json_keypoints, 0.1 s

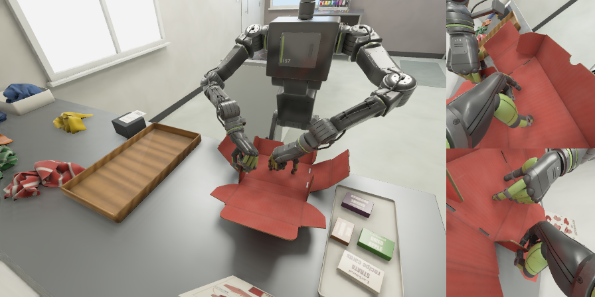R 639 -68 916, 54 -10 -84, 14 99 -3, 0, tips 18 35 106, 19 50 108, 6 45 69, -10 40 60, -21 40 54. L 532 52 877, 0 -1 -100, -11 99 -1, 45, tips 16 -5 124, 16 -86 126, 6 -44 73, -10 -40 65, -21 -39 58. Base. Camera 1168 131 1450, -71 -36 -60, -41 91 -6
{"right": {"points": [574.0, -56.0, 1016.1, 637.1, -78.2, 915.9, 640.0, -58.4, 915.3], "thumb": [17.5, 35.3, 106.4], "index": [19.2, 50.3, 108.1], "middle": [6.4, 44.6, 68.6], "ring": [-9.5, 40.0, 59.6], "little": [-21.1, 40.1, 53.7]}, "left": {"points": [532.2, 53.2, 996.9, 528.2, 84.0, 876.6, 535.5, 19.8, 877.3], "thumb": [16.1, -5.5, 124.1], "index": [15.8, -86.5, 125.8], "middle": [6.0, -43.7, 72.8], "ring": [-9.7, -39.9, 64.9], "little": [-21.4, -39.5, 58.2]}, "base": [0.0, 0.0, 0.000]}

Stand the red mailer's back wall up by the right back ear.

{"right": {"points": [551.8, -54.6, 1016.7, 619.3, -75.8, 919.2, 621.7, -55.9, 918.7], "thumb": [19.5, 50.8, 97.4], "index": [22.7, 36.4, 97.5], "middle": [6.4, 44.4, 66.3], "ring": [-9.6, 40.6, 57.8], "little": [-20.9, 40.6, 52.4]}, "left": {"points": [530.4, 54.8, 982.6, 526.2, 88.4, 862.5, 534.0, 20.6, 862.7], "thumb": [15.0, -4.4, 124.3], "index": [15.1, -89.8, 125.7], "middle": [6.0, -43.7, 72.6], "ring": [-9.8, -39.9, 65.0], "little": [-21.1, -39.5, 58.2]}, "base": [-0.1, 0.0, 0.000]}
